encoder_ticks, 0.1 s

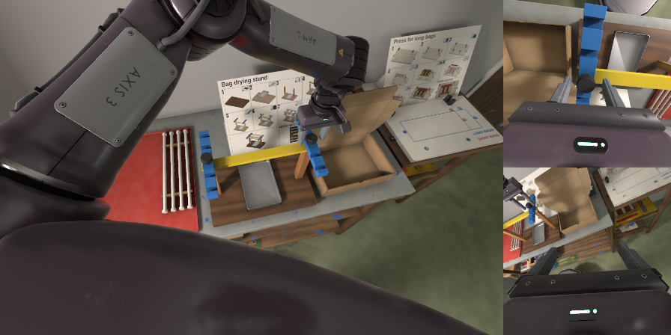R joints 70 132 -88 110 -33 44 -105, 320 -525 404, 65 42 -64, 33 -91 -26, 110. L joints 106 -10 -136 64 -50 34 -160, 557 -29 268, 0 0 -100, -51 86 0, 55. Torso joints 912. Base. Head 17 60. Camera 118 16 806, 47 15 -87, 30 -96 0
2850,3551,1041,3304,1669,2550,855,110,3253,1937,504,2773,1474,2438,231,55,912,0,0,2048,2244,2733

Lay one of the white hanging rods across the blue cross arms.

2850,3553,1042,3305,1669,2550,855,110,3287,1958,520,2808,1459,2440,244,55,912,0,0,2048,2243,2732
